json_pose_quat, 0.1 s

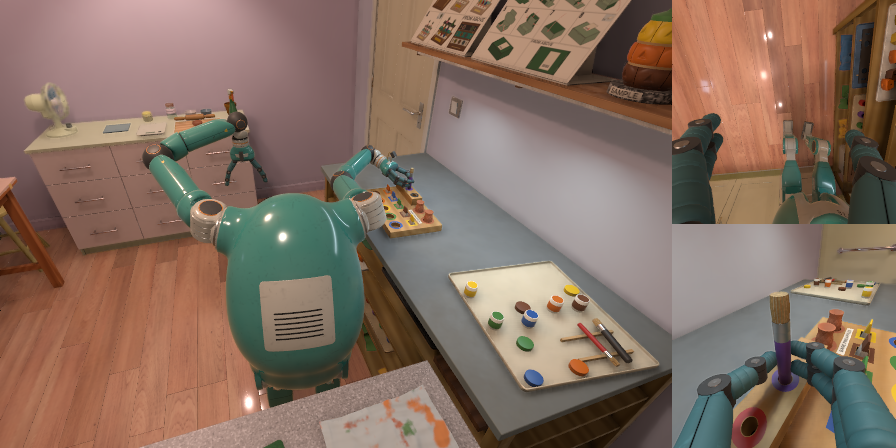R 489 -520 97, -73 -63 -29, -65 76 0, 10, tips 0 -15 145, 12 12 146, -12 13 146. L 494 164 149, 0 0 -100, 0 -100 0, 126, tips 0 75 145, 12 -74 147, -12 -74 147. Base. Camera -797 2 796, 81 -13 -56, -15 -99 1
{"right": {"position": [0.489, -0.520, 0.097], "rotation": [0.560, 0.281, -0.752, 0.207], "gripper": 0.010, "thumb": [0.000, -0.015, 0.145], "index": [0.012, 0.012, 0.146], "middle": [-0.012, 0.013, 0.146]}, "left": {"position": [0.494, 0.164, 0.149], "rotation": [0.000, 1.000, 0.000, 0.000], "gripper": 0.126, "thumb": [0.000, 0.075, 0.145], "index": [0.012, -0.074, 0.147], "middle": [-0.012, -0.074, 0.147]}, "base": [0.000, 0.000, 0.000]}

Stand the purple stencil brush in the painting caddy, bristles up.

{"right": {"gripper": 0.000, "thumb": [0.000, -0.013, 0.144], "index": [0.012, 0.010, 0.145], "middle": [-0.012, 0.011, 0.145]}}
